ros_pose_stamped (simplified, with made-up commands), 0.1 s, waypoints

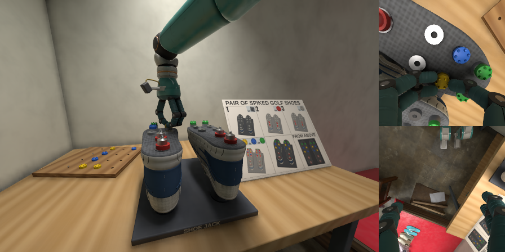R 411 -152 347, 0 0 -100, 1 100 0, 126, tips 0 -75 146, 12 74 147, -12 74 147. L 401 396 178, 0 0 -100, 0 100 0, 14, tips 0 18 129, 12 -15 130, -12 -13 130. Base. Head 46 11. Camera 170 66 258, 69 70 -19, 72 -70 0
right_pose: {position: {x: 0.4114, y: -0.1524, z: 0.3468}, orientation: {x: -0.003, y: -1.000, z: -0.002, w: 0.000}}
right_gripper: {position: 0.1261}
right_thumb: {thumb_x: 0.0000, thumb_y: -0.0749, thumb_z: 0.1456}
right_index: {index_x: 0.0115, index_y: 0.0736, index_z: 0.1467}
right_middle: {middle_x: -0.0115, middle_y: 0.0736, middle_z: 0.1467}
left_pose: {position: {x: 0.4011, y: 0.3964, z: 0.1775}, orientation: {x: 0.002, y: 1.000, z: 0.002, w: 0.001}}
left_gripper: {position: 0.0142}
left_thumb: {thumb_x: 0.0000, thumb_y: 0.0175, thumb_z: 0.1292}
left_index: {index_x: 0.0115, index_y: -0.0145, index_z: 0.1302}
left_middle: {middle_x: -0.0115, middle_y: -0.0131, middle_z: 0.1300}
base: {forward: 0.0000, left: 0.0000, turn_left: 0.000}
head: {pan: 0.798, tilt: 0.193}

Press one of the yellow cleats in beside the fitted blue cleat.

right_pose: {position: {x: 0.4120, y: -0.1511, z: 0.3465}, orientation: {x: -0.004, y: -1.000, z: -0.002, w: -0.001}}
left_pose: {position: {x: 0.4011, y: 0.3964, z: 0.1658}, orientation: {x: 0.002, y: 1.000, z: 0.000, w: -0.002}}
left_gripper: {position: 0.0000}
left_thumb: {thumb_x: 0.0000, thumb_y: -0.0004, thumb_z: 0.1183}
left_index: {index_x: 0.0115, index_y: 0.0015, index_z: 0.1215}
left_middle: {middle_x: -0.0115, middle_y: 0.0019, middle_z: 0.1214}
base: {forward: 0.0002, left: 0.0005, turn_left: 0.000}
head: {pan: 0.787, tilt: 0.195}
